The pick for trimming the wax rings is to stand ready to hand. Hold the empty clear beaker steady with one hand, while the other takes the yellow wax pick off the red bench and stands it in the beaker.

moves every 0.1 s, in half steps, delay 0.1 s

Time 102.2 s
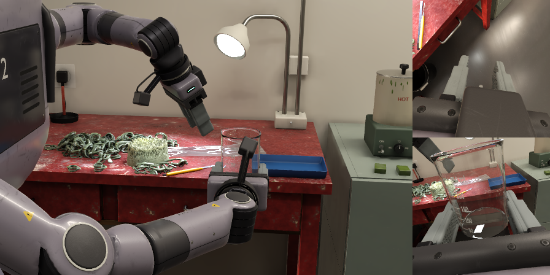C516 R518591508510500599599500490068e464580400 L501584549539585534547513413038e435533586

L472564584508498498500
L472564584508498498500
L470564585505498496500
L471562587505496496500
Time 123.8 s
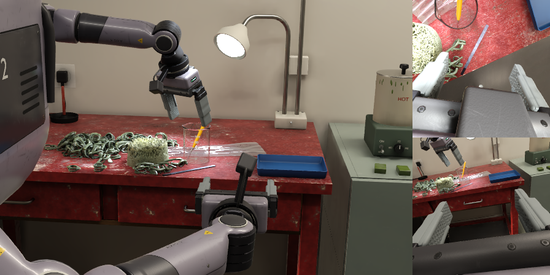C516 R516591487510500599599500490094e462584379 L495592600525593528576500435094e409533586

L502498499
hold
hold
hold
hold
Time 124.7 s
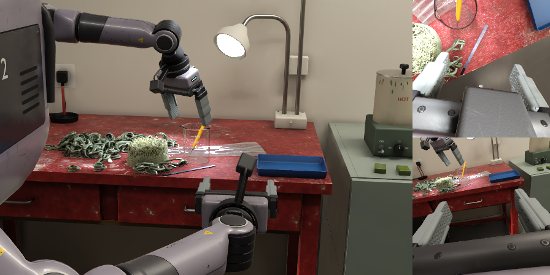C516 R516591487510500599599500490094e462584379 L496591600525593528576500435094e409533586

hold
hold
hold
hold
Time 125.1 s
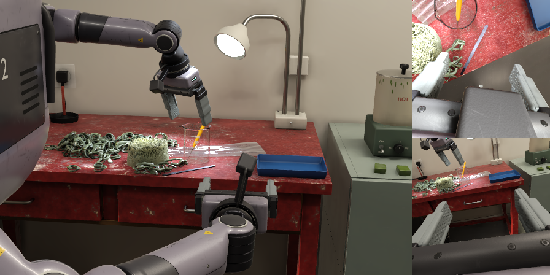C516 R516591487510500599599500490094e462584379 L496591600525593528576500435094e409533586

done
